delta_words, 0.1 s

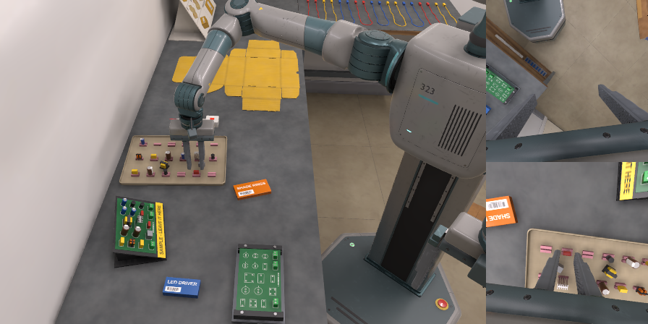R -146 939 991, 0 100 0, -100 0 1, 29. L 348 630 338, 0 100 0, 73 0 -69, 128. Base. Camera 992, 0 68 73, 100 -1 0

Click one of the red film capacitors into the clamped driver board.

R down 6 away 1 ccw 1 L right 0 tipaway 0 B500500500
